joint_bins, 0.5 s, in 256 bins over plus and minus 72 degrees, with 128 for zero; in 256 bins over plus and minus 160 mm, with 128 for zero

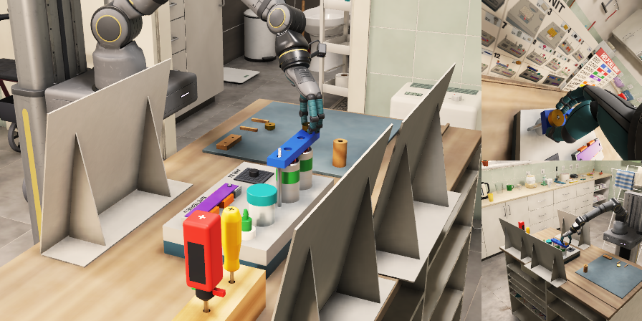R joints -13 47 -36 76 4 34 38, 624 -151 179, 0 0 -100, 68 -73 0, 35, tips 12 15 104, 20 62 105, 5 64 105. Torso joints 583. Base. Camera 1118 -1451 689, -41 82 -39, 90 44 -1

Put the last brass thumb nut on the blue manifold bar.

116 102 128 154 120 122 117 125 129 127 128 128 129 128 128 129 128 128 128 128 128
